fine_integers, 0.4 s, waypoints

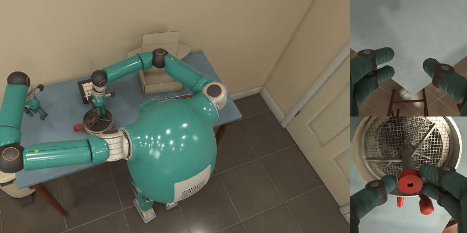R 337 204 949, -5 20 -98, -100 -3 4, 26, tips 0 -22 145, 12 20 146, -12 22 147. L 373 448 1055, 2 2 -100, -84 -53 -3, 32, tips 0 25 146, 12 -24 147, -12 -24 147. Base. Camera -442 361 2129, 42 -35 -84, -51 -85 11
33675,20378,94878,-21672,21028,2633,2556,0,-2176,14545,1151,1991,14621,-1152,2189,14660,37346,44843,105464,-27317,15039,-161,3162,0,2489,14569,1152,-2400,14657,-1152,-2367,14665,0,0,0

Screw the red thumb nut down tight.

33683,20384,94972,-22409,21754,559,1900,0,-1857,14547,1152,1824,14621,-1151,1825,14661,37298,44748,105437,-27317,15038,-158,3162,0,2511,14573,1152,-2410,14652,-1151,-2378,14659,27,46,0
